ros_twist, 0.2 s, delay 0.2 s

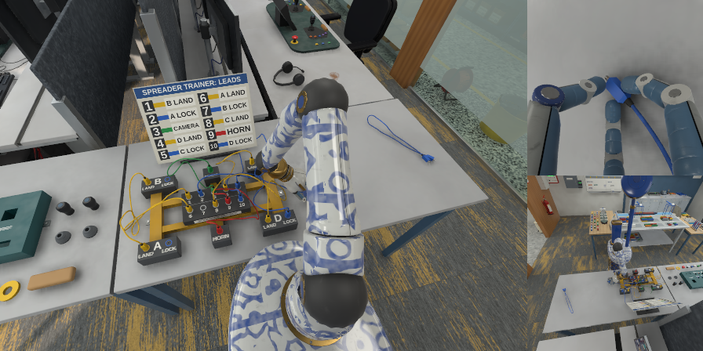R 430 -155 816, -16 -68 -71, 17 69 -70, 21, tips 0 -20 146, 17 6 145, -17 7 145. Base. Camera 10 135 1584, 57 -13 -81, -23 -97 0

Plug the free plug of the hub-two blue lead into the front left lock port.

twist: {linear: {x: 0.000, y: 0.001, z: -0.003}, angular: {x: 0.00, y: 0.00, z: 0.00}}
gripper: {position: 0.011}
thumb: {thumb_x: 0.000, thumb_y: 0.015, thumb_z: 0.000}
index: {index_x: -0.012, index_y: -0.004, index_z: 0.001}
middle: {middle_x: 0.013, middle_y: -0.004, middle_z: 0.001}
cmd_vel: {linear: {x: 0.000, y: 0.000}, angular: {z: 0.00}}
